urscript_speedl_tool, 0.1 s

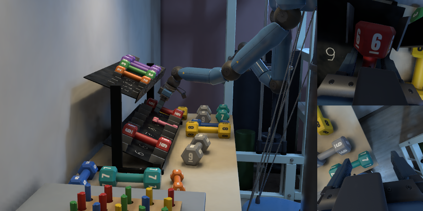R 400 373 2513, -44 88 19, 40 0 91, 94. L -3 487 2230, -48 88 8, 15 0 99, 57. Base. Camera 587, 0 21 98, 100 0 0

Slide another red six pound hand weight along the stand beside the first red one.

speedl(in_tool([0.000, 0.000, 0.000, 0.00, 0.00, 0.00]), a=5) # right
rq_move(0) # right
speedl(in_tool([0.000, 0.000, 0.000, 0.00, 0.00, 0.00]), a=5) # left
rq_move(202) # left
set_base([0.000, 0.000, 0.00])
